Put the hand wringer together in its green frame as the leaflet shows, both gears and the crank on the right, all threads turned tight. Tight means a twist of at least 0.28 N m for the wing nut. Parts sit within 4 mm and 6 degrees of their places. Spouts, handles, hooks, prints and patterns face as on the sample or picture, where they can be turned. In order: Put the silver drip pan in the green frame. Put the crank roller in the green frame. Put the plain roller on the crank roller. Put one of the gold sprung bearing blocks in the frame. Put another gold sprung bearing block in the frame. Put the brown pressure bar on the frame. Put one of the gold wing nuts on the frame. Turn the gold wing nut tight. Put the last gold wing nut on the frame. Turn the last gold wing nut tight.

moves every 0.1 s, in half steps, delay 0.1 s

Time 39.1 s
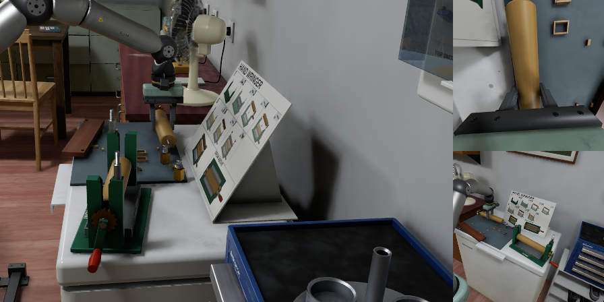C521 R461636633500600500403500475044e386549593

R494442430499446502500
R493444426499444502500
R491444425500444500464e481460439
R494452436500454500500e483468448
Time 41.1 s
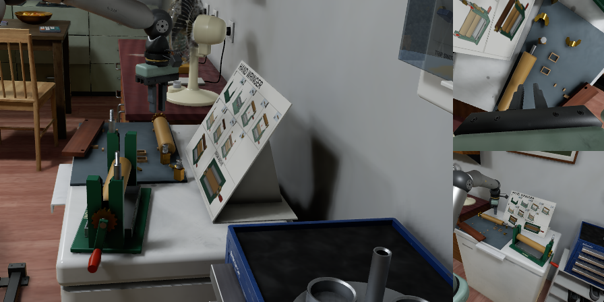C521 R459618615501600500425501434033e379535577

R509518575500562500519
R510518571499558502500
R507514558500548500500
R504508532500528500500
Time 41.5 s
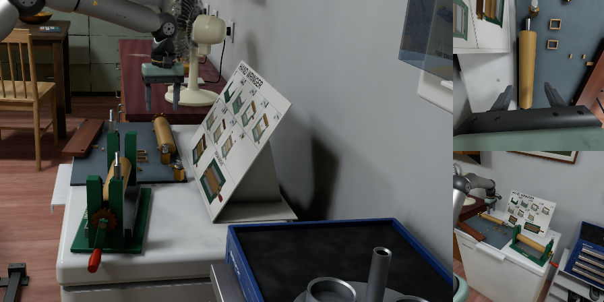C521 R461622630500600500404500473066e383543588

hold
hold
R500500500
hold
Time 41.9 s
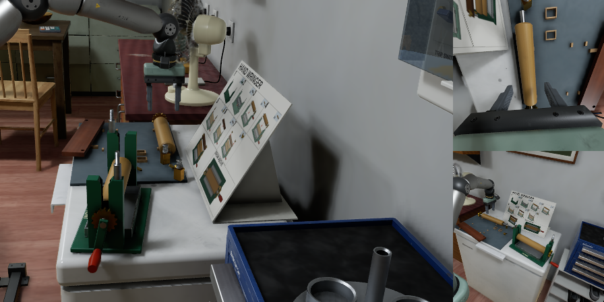C521 R462623633500600500402500481066e384546591

hold
hold
hold
hold
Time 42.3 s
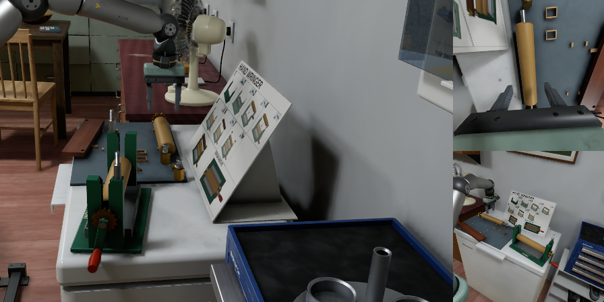C521 R462623633500600500402500481066e384546591

R498528499
R498558499501502498500
R498574499
R498574499
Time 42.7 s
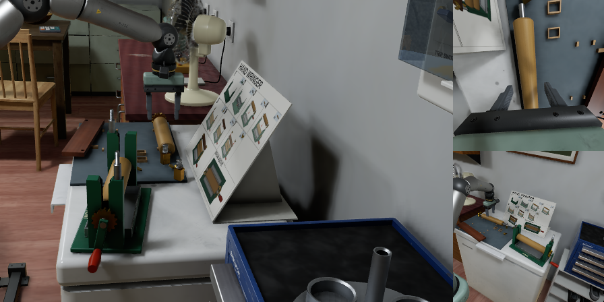C521 R462631633500600500402500481066e384547591

R500562500
R500546500
R500522500
R500508500
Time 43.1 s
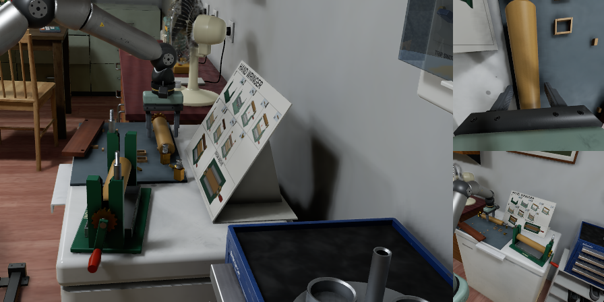C521 R461644632500600500402500482066e387551593

R500502500
R500502500500500500460
R500500500500500500460
R500500500500500500460
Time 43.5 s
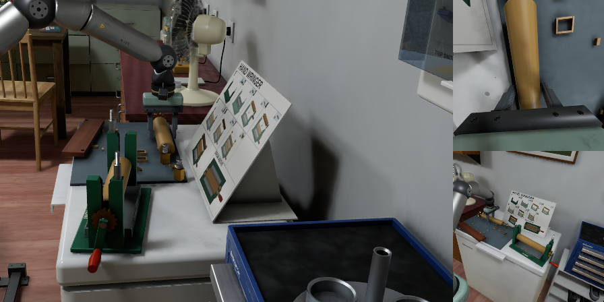C521 R461644632500600500402500482043e387551593

R500500500500500500490
R500500500500500500490
R500500500500500500490
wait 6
R499500502
hold
hold
R498468499
R498436493500496500500
R497420472500480500500
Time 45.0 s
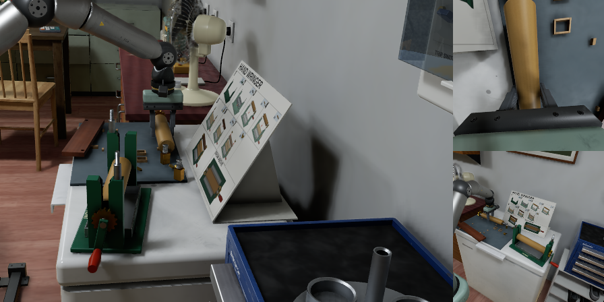C521 R461640632500600500402500481043e386550593

R496422451500462500500
R495430434500452500500
R493438426500446500500
R493444424499444502500
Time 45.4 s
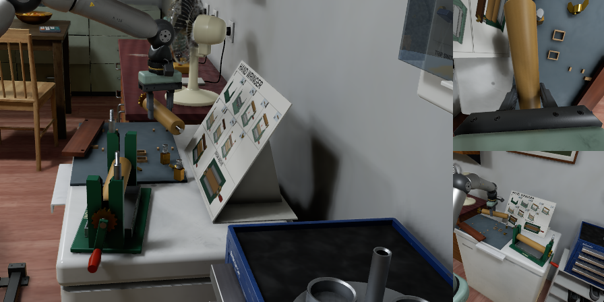C521 R460624621500600501412501452043e382541584

R493442424498444499500
R493442424498444499500
R493442426498444499500
R493442424498444499500
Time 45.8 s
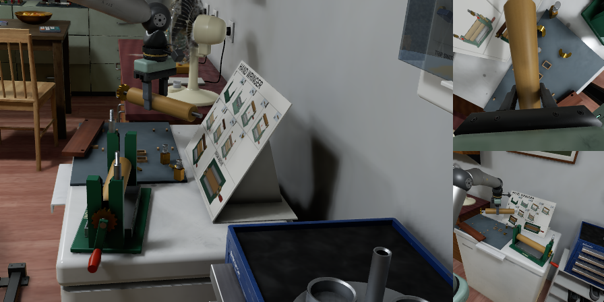C521 R459612604500600500441500419043e377532573

R491442425500444500500
R491444425499444502500
R493446424498442499500
R494450422498442499500
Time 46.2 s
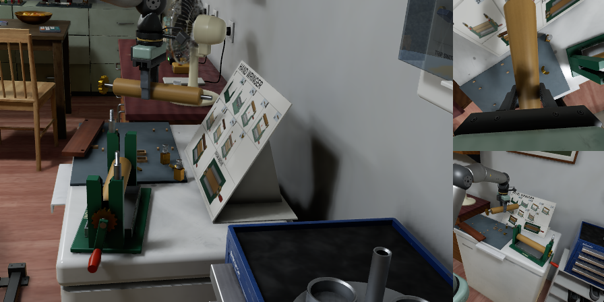C521 R457600587500600500481500402043e372527563

R493454419500444500500
R495464420500444500500
R491470417498444499500
R492478415498444499500
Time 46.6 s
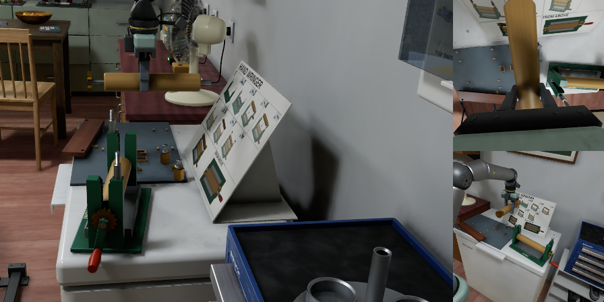C521 R455591569500600500526500403043e367524555

R492486413500444500500
R493494411500444500500
R491500409500444500500
R491504409500444500500
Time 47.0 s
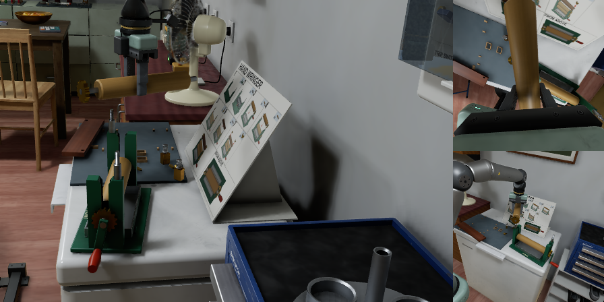C521 R454589549500600500564500423043e364522548

R491506409498444499500
R491506409498442499500
R490506406500442500500
R492506407500444500500e499506458
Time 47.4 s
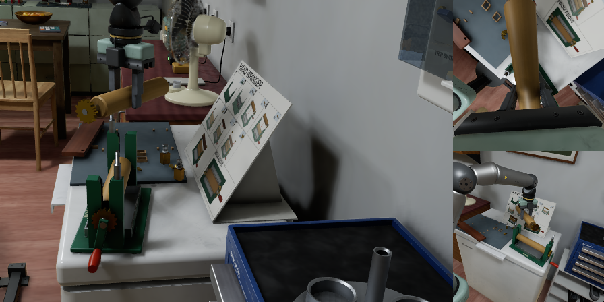C521 R451590529500600500591500459043e362522541

R491510409500446500500
R493522417500450500500
R493538432500458500500
R496556462500476500500
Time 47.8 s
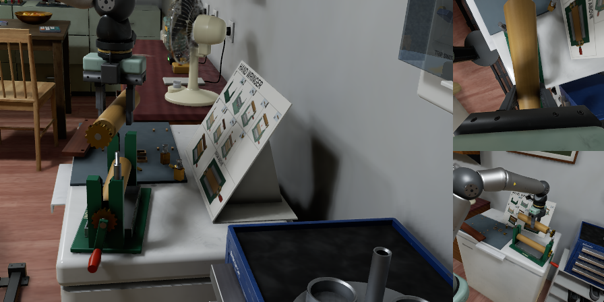C521 R450595509500600500600500498043e363524532

R499560489501492498500
R499538502
hold
hold
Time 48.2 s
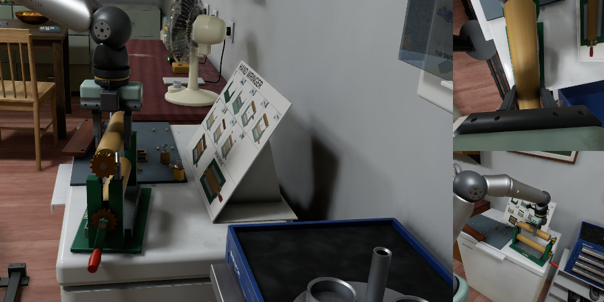C521 R449605506500600500600500505043e364525529

hold
hold
R500516500502500501500
R500536500
R501542498501500502500
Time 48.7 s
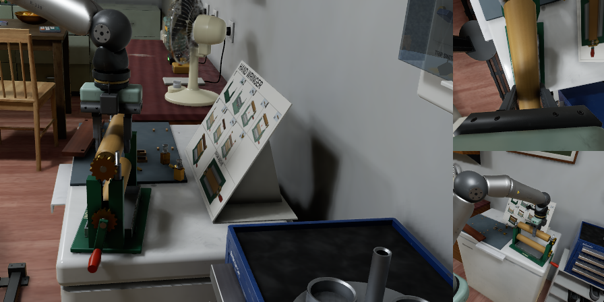C521 R449608506500600500600500505043e364525529

R500540500
R500542500
R500540500
R500526500
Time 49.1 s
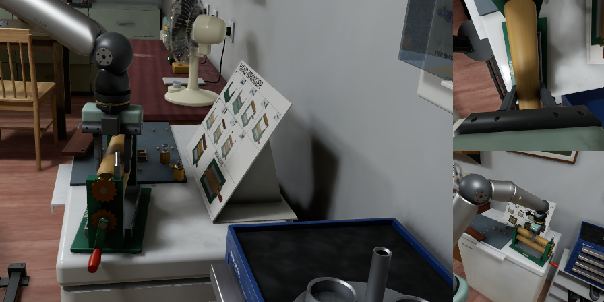C521 R449618506499600501600501505043e367527527

R500514500
hold
hold
hold
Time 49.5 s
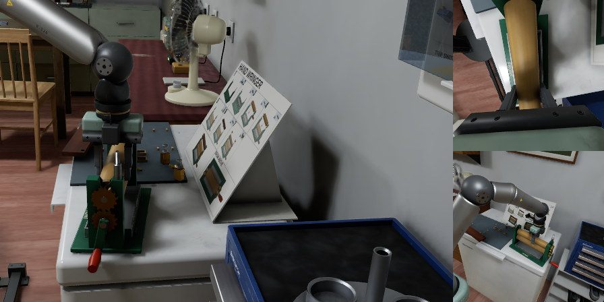C521 R449621506499600501600501505043e369528527

R500500500500500500519
hold
hold
hold
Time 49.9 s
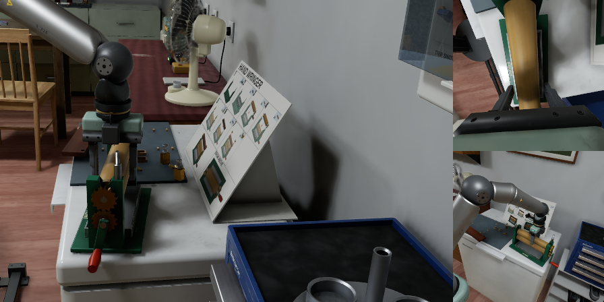C521 R450621506499600501600501505062e369528527

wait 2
R499470502
R502440509500502500497
R507428535500510500500
R515430566500520500497
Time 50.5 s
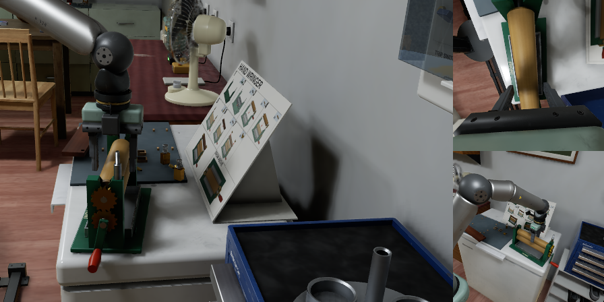C521 R450615507499600501600501504058e367527528

R522438589500526500500
R523446599500528500496
R525458606500530500500
R526468611500532500496
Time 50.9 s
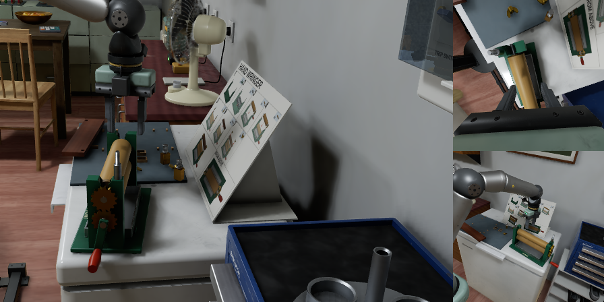C521 R454601525500600500599500486051e366524536

R526488612500534500500
R526510612500536500496
R525536606500534500500
R525556600500532500497
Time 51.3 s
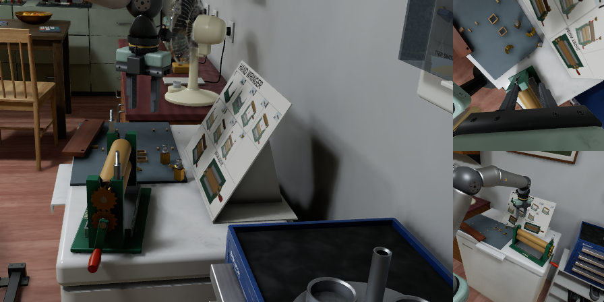C521 R460598550500600500592500461043e370526545

R521570593500532500500
R520576588501532498496
R520580586501530498500
R520576582500528500500
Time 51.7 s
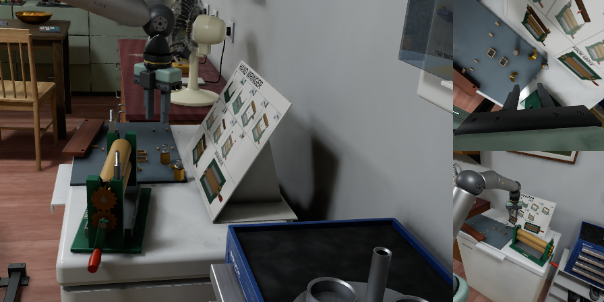C521 R465612571500600500579500439036e379531553

R517564569500524500500
R511548551501518498500
R505524528
R502506509
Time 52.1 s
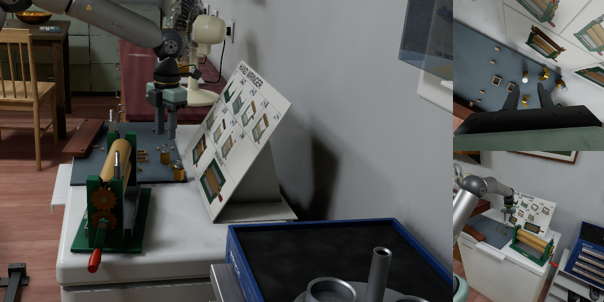C521 R468627586500600499567500426036e386538561

hold
hold
hold
R498528499502510501500
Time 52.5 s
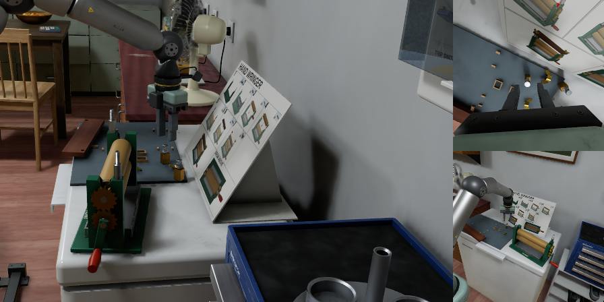C521 R468628587500600500567499425036e387538562

R498554501502518501500
R499558502
R499544502
R500526500500500500500
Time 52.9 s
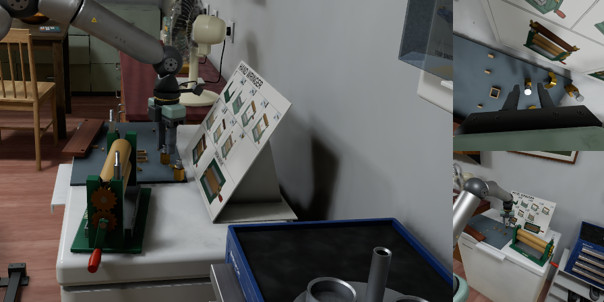C521 R468638588500600500560500420036e389541562

R498510499
hold
R500500500
R500500500500500500463
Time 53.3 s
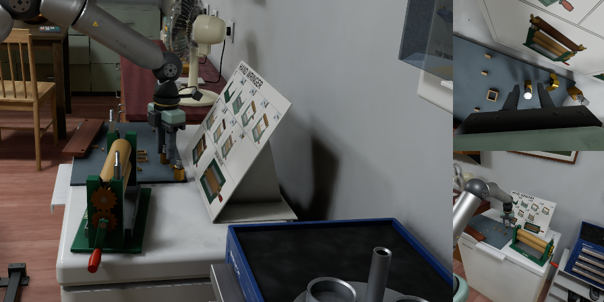C521 R468640588500600500560500420036e390542562

hold
hold
hold
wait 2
R501468498
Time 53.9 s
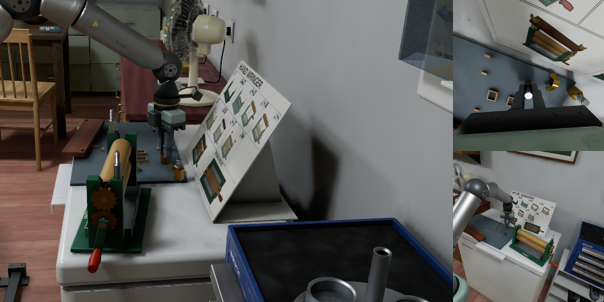C521 R468640588500600500560500420014e390542562

R498432491500502500500
R495404472502508501500
R493392455502512501500
R492386446502512501500
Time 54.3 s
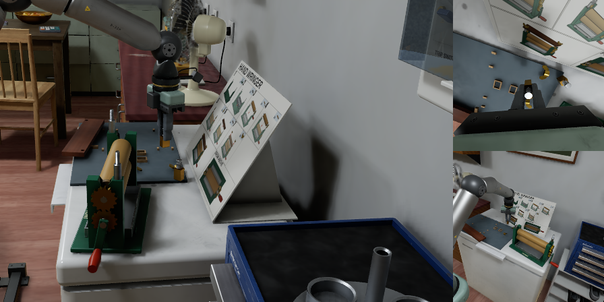C521 R467624583500600501557501418014e386537561

R490386445502512501500
R491388442502512501500
R491388442501514502500
R491388442501514502500
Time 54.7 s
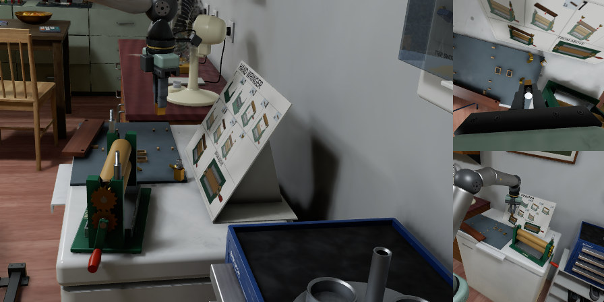C521 R465599571500600503549502413014e377530555

R490392437502512501500
R487402426502514501500
R486416411502516501500
R485438394502514501500
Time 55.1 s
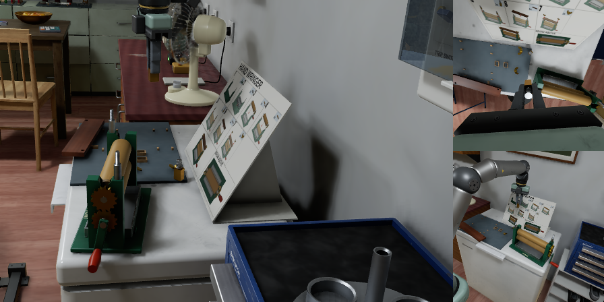C521 R463575555500600504539504408014e373527551

R482460383504514501500
R481480379504514501500
R481494377501514502500
R481500377501512502500
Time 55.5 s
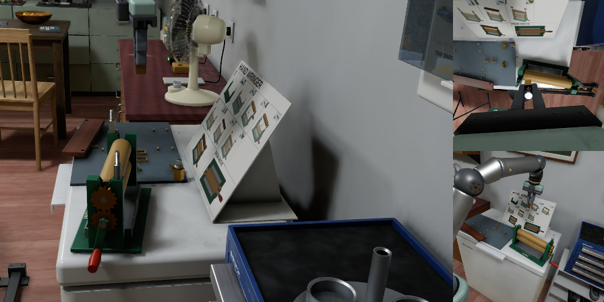C521 R458568529500600507529507404014e371526542

R480502375502512501500
R480508375502514501500
R481520379502516501500
R484546390501516502500
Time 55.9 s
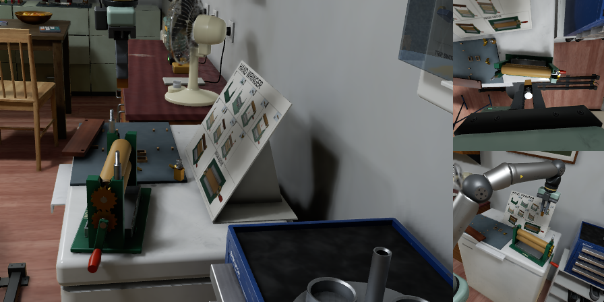C521 R454569501500600509519509402014e372529532

R484570405501514502500
R489594431500514500500
R492608454500512500500
R494598476500508500500
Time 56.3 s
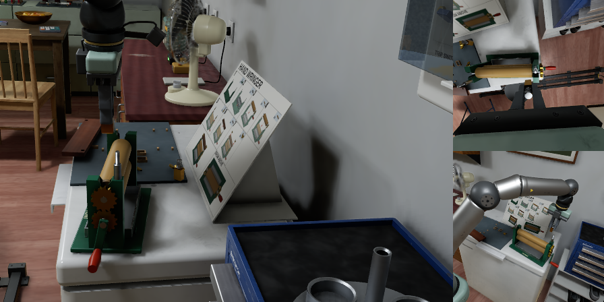C521 R451587483500599510507510401014e373533523

R498578485
R500540494500502500500
hold
R499500502
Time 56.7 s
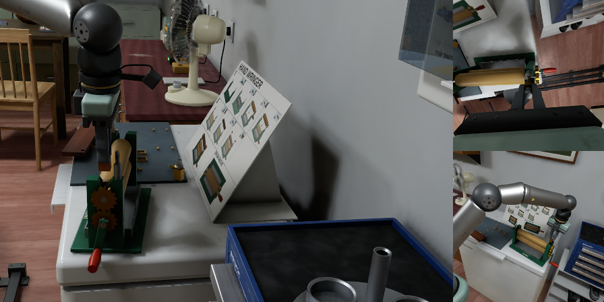C521 R451600480500599511504511401014e374534522

hold
hold
hold
R501510498
R501522498500498500500
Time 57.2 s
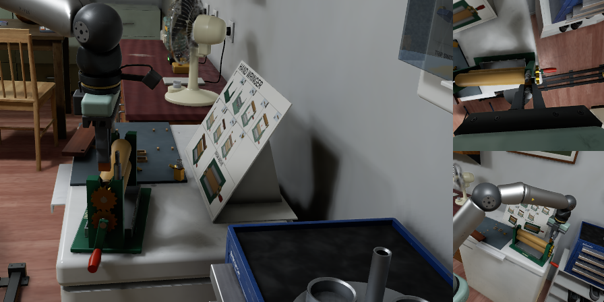C521 R450600480500599510504510401014e374534522

R500524500
R500518500
R501508496
R500504494
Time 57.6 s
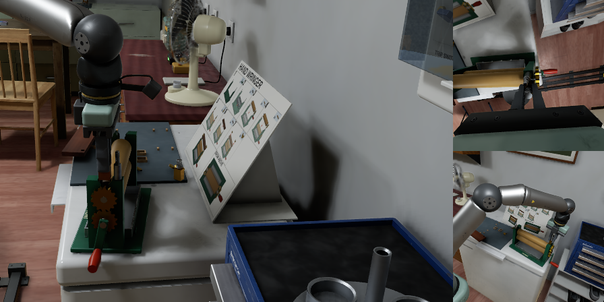C521 R451605480500599511505510401014e375534521

R499502498494500498500
R500502500488500499500
R499502502485500500500
R499504502488500499500
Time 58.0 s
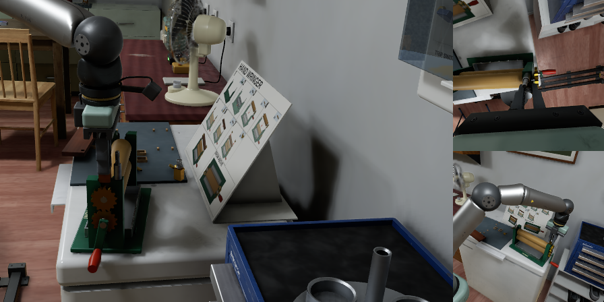C521 R451606480500600506505506400014e374533523

R499502502
R499498502498500499500
hold
R500500500
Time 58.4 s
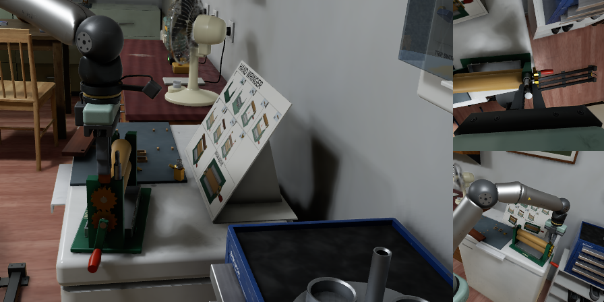C521 R451606480501600500505500400014e373532525

R500502500
R500508500
R500514500
R500516500
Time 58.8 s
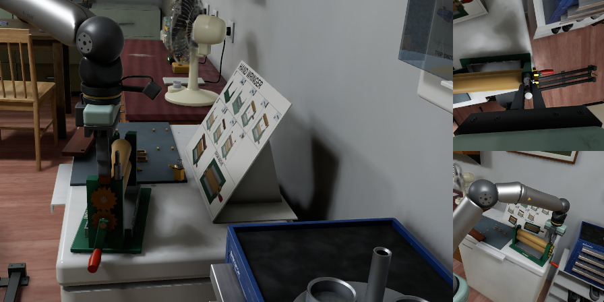C521 R451607480501600500505500400014e373532525

R500516500500500500516
hold
hold
R500500500
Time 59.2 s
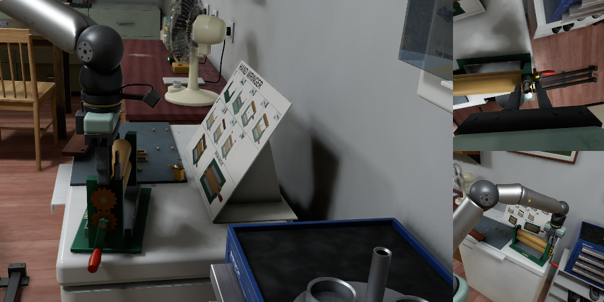C521 R451610480501600500505500400030e374532525

hold
hold
hold
R499468502
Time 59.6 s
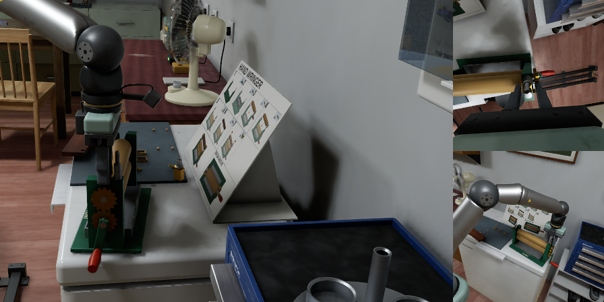C521 R451610480501600500505500400030e374532525

R502432507500502500500
R507404519500508500500
R513396537499512502500
R521410568499516502500
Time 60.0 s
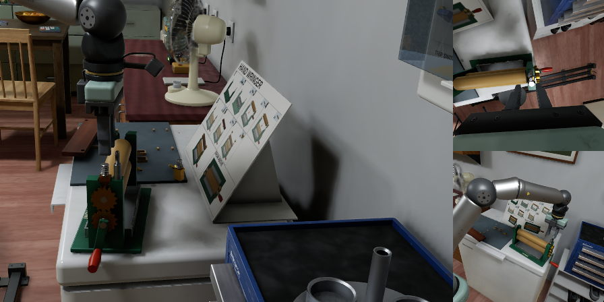C521 R452594483501600500501500400030e372531527

R531436593500518500500
R539466610500520500500
R541484617500520500503
R542496621502518501500
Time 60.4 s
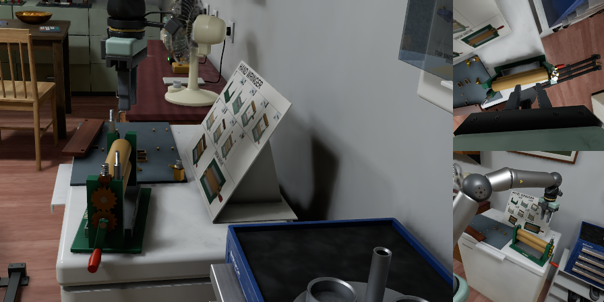C521 R459582504500600500487500401030e374529535

R540506620502516501500
R539522616500518500500
R538540612500518500500
R535562602500518500500
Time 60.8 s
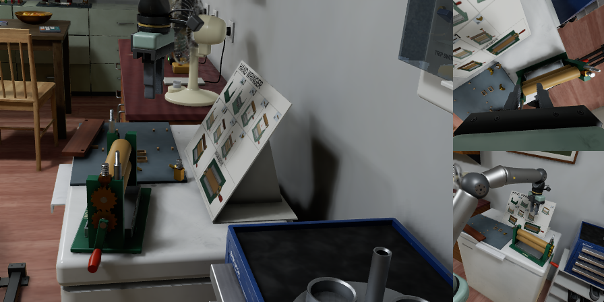C521 R468585531500600500473500404033e378531544

R532580589500518500500
R527594576502518501500e527520522
R524604566502518501500e526522519
R521608560501516498500e529526524
